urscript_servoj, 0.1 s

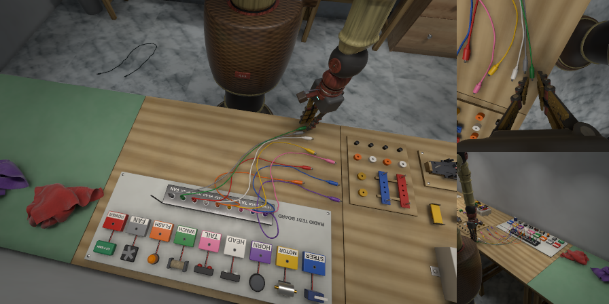R joints -39 30 26 115 0 8 -78, 360 268 35, -1 0 -100, -90 -45 1, 20. Torso joints 285. Base. Camera 817 70 680, -41 -9 -91, -18 98 -1
servoj([-0.6804, 0.5271, 0.4581, 2.0123, 0.0047, 0.1465, -1.3574])
rq_move(217)
set_torso([0.285])
set_base([0.000, 0.000, 0.0000])

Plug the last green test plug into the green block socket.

servoj([-0.6748, 0.5457, 0.4724, 2.0047, 0.0048, 0.1177, -1.3509])
set_base([0.000, 0.000, -0.0001])
